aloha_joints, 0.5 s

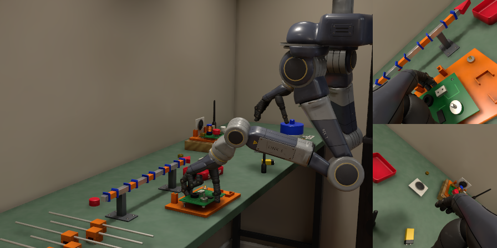R joints 96 17 -70 142 31 -107 -2, 328 -275 179, 0 0 -100, 100 0 0, 96, tips 15 -12 123, 21 106 124, 4 106 125, -13 107 122, -28 104 102. L joints -6 -21 27 124 23 -69 -21, 345 273 38, 2 0 -100, -100 6 -2, 80, tips 15 3 125, 24 -93 126, 6 -93 125, -10 -43 56, -22 -42 51. Torso joints 621. Base. Camera -304 1586 533, 46 -87 -19, -88 -47 1
[-0.105, -0.368, 0.475, 2.163, 0.404, -1.206, -0.373, 0.84, 0.015, 0.003, 0.125, 0.024, -0.093, 0.126, 0.006, -0.093, 0.125, -0.010, -0.043, 0.056, -0.022, -0.042, 0.051, 1.673, 0.303, -1.216, 2.471, 0.534, -1.874, -0.032, 1.00, 0.015, -0.012, 0.123, 0.021, 0.106, 0.124, 0.004, 0.106, 0.125, -0.013, 0.107, 0.122, -0.028, 0.104, 0.102, 0.621, 0.000, 0.000, 0.000]

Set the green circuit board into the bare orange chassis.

[-0.104, -0.387, 0.460, 2.130, 0.405, -1.154, -0.378, 0.68, 0.016, -0.027, 0.125, 0.024, -0.078, 0.126, 0.006, -0.077, 0.124, -0.010, -0.043, 0.055, -0.022, -0.042, 0.051, 1.673, 0.303, -1.216, 2.471, 0.534, -1.874, -0.033, 1.00, 0.015, -0.012, 0.123, 0.021, 0.106, 0.124, 0.004, 0.106, 0.125, -0.013, 0.107, 0.122, -0.028, 0.104, 0.102, 0.621, 0.000, 0.000, 0.000]
